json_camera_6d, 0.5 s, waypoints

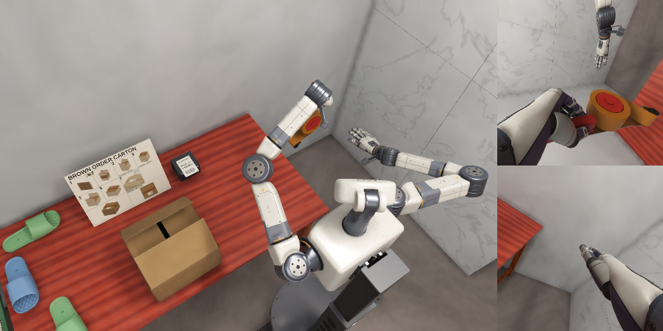R 534 -72 1827, -13 29 95, -34 -91 23, 29, tips 55 104 74, 27 143 97, 5 153 102, -17 145 97, -39 120 88. L 244 -234 1461, -42 5 91, -88 21 -42, 16, tips 15 -30 124, 20 -61 126, 4 -60 125, -12 -58 122, -28 -57 109. Base. Camera 1724, 2 -56 -83
{"right": {"position": [0.534, -0.072, 1.827], "rotation": [-0.930, 0.294, -0.218, -0.342, -0.911, 0.231], "gripper": 0.029, "thumb": [0.055, 0.104, 0.074], "index": [0.027, 0.143, 0.097], "middle": [0.005, 0.153, 0.102], "ring": [-0.017, 0.145, 0.097], "little": [-0.039, 0.120, 0.088]}, "left": {"position": [0.244, -0.234, 1.461], "rotation": [0.212, 0.976, 0.042, -0.883, 0.210, -0.421], "gripper": 0.016, "thumb": [0.015, -0.030, 0.124], "index": [0.020, -0.061, 0.126], "middle": [0.004, -0.060, 0.125], "ring": [-0.012, -0.058, 0.122], "little": [-0.028, -0.057, 0.109]}, "base": [0.000, 0.000, 0.000]}

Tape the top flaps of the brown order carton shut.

{"right": {"position": [0.534, -0.072, 1.826], "rotation": [-0.930, 0.295, -0.218, -0.342, -0.911, 0.230], "gripper": 0.030, "thumb": [0.056, 0.104, 0.074], "index": [0.027, 0.143, 0.097], "middle": [0.005, 0.153, 0.102], "ring": [-0.018, 0.145, 0.097], "little": [-0.040, 0.123, 0.086]}, "left": {"position": [0.244, -0.234, 1.459], "rotation": [0.212, 0.976, 0.044, -0.883, 0.211, -0.420], "gripper": 0.000, "thumb": [0.012, -0.063, 0.110], "index": [0.020, -0.041, 0.117], "middle": [0.004, -0.053, 0.122], "ring": [-0.011, -0.052, 0.119], "little": [-0.027, -0.056, 0.109]}, "base": [0.001, 0.156, 0.004]}
